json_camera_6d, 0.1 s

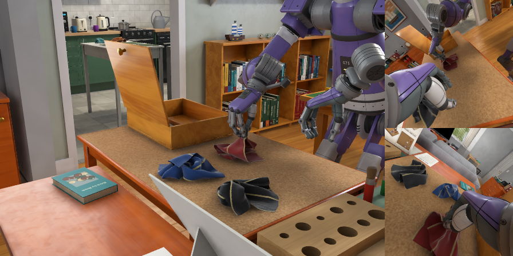R 158 16 1196, 1 95 30, -86 16 -48, 0, tips 15 38 124, 22 49 125, 6 51 126, -12 47 122. L 337 17 996, 1 95 30, 70 21 -68, 31, tips 15 -24 125, 21 -70 125, 4 -70 125, -13 -70 122. Base. Camera 1239, -1 -95 -30
{"right": {"position": [0.158, 0.016, 1.196], "rotation": [0.509, 0.254, -0.822, -0.861, 0.160, -0.484], "gripper": 0.000, "thumb": [0.015, 0.038, 0.124], "index": [0.022, 0.049, 0.125], "middle": [0.006, 0.051, 0.126], "ring": [-0.012, 0.047, 0.122]}, "left": {"position": [0.337, 0.017, 0.996], "rotation": [0.714, -0.215, 0.666, 0.700, 0.205, -0.684], "gripper": 0.031, "thumb": [0.015, -0.024, 0.125], "index": [0.021, -0.070, 0.125], "middle": [0.004, -0.070, 0.125], "ring": [-0.013, -0.070, 0.122]}, "base": [0.000, 0.000, 0.000]}

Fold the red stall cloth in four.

{"right": {"position": [0.158, 0.016, 1.196], "rotation": [0.509, 0.255, -0.823, -0.861, 0.159, -0.483], "gripper": 0.000, "thumb": [0.019, 0.069, 0.109], "index": [0.019, 0.030, 0.116], "middle": [0.005, 0.041, 0.120], "ring": [-0.012, 0.047, 0.122]}, "left": {"position": [0.337, 0.017, 0.996], "rotation": [0.714, -0.215, 0.666, 0.700, 0.205, -0.684], "gripper": 0.032, "thumb": [0.015, -0.024, 0.125], "index": [0.021, -0.070, 0.126], "middle": [0.004, -0.070, 0.126], "ring": [-0.013, -0.070, 0.122]}, "base": [0.000, 0.000, 0.000]}
